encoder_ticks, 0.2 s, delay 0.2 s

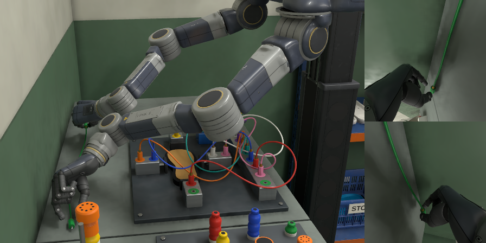R joints 4 68 -101 52 16 -86 54, 642 -164 40, 5 -77 -64, 99 -2 10, 2, tips 12 34 125, 16 58 126, 7 45 63, -10 43 56, -22 41 51. L joints 26 63 -96 55 4 -75 46, 653 330 27, -1 77 -64, -99 -9 -10, 8, tips 15 -31 124, 15 -64 125, 6 -43 73, -10 -40 66, -21 -39 59. Torso joints 591. Base. Camera 525 1190 593, -14 -92 -38, -99 15 0
2090,2825,894,2636,2231,1074,2664,2,12,34,125,16,58,126,7,45,63,-10,43,56,-22,41,51,2343,2765,952,2677,2091,1191,2576,8,15,-31,124,15,-64,125,6,-43,73,-10,-40,66,-21,-39,59,591,0,0,2048

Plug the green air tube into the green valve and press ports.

2089,2824,894,2635,2231,1075,2664,0,14,45,122,17,48,123,7,45,63,-10,42,57,-21,41,52,2318,2744,955,2626,2079,1210,2600,0,16,-43,121,17,-52,122,6,-44,71,-10,-40,63,-21,-39,56,591,0,0,2048
